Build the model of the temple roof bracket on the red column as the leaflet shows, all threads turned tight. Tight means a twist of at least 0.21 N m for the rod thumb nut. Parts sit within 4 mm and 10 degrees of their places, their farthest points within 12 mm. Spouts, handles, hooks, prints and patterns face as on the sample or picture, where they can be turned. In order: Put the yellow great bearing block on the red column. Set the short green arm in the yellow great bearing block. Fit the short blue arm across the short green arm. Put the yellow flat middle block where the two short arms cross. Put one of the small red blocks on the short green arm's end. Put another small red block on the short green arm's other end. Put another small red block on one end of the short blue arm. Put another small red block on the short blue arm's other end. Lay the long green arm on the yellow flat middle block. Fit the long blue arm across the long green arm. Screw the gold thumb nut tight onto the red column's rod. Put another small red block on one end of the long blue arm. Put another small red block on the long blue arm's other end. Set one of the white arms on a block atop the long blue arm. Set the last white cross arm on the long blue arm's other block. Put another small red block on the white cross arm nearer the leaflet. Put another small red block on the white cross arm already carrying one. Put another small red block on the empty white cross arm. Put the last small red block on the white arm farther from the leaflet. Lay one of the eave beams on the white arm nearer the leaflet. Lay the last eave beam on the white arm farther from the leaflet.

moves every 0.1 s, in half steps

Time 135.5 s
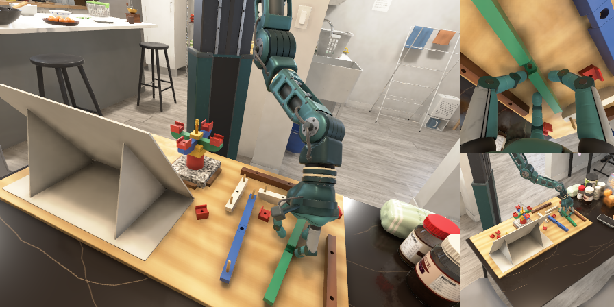C533 R551603329500600500501500600043t500470652i526515652m474515652e532520404

Rt500508500i493496500m506496500
Rt500511500i490494500m510494500
Rt500502499i497498499m503498499
Rt500507497i490494496m510494496
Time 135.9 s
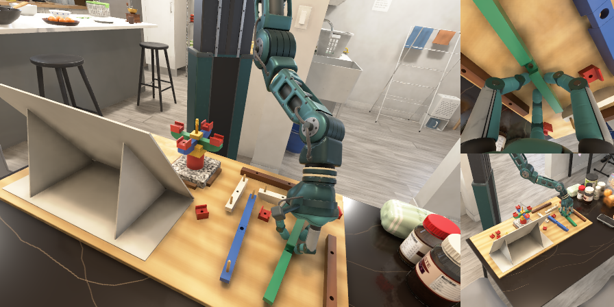C533 R551603329500600500501500600028t500478652i520511652m481511652e532520404

Rt500512495i485491492m515492492
hold
hold
Ri484491492
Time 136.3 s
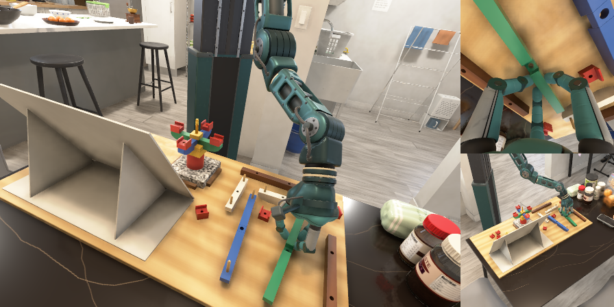C533 R551603329500600500501500600018t500485650i519511652m487507649e532520404

Rt500506497m509495495
Ri483490492m510494495
R500498500t500507497i483490491
R500482502i482490491
R500462502t500507497i481489490m510494494
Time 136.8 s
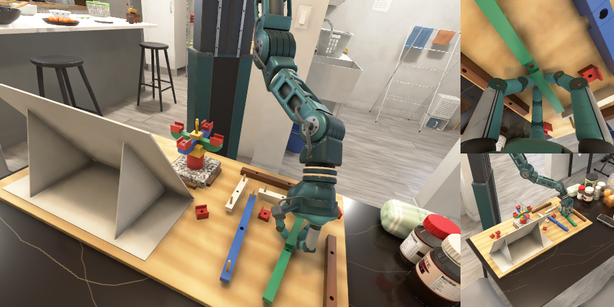C533 R550602329500600500501500600017t500486649i519511652m488507649e531521405

R500438500
R498418502m511494494
R487408512500506500500t500507496i480488489m511493493
R475410524502514498500
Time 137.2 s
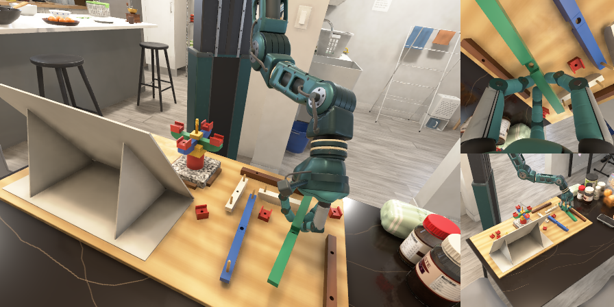C533 R550587329500600499502501600016t500487649i520511652m489507649e530523410

R457416541502526498500t500506497i481489490m510494494
R442422554502534500500
R430434568504542501500
R422444574504548501500
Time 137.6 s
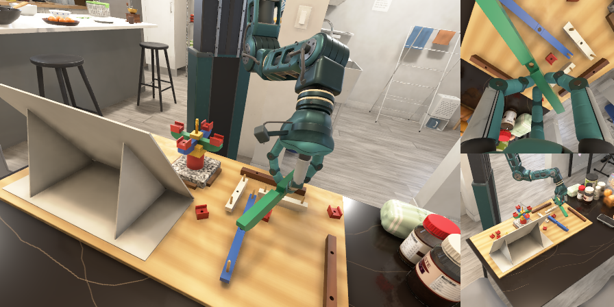C533 R539571340501600501524499597016t500487649i520511652m489507649e525526419

R415456579504556501500
R413464581504558501500
R413468581506562503500
R412470583506564503500
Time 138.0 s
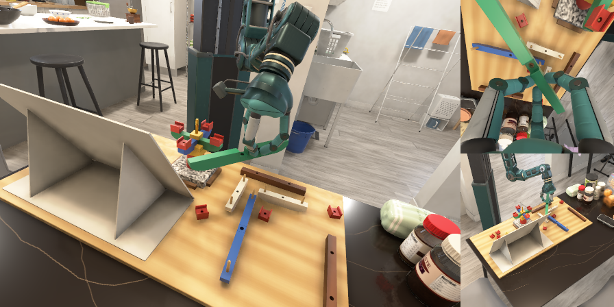C533 R522562356502600502560497580016t500487649i520511652m489507649e521528430

R413472581506566503500
R415474579506568503500
R420476574505568505500
R428480567505564505500
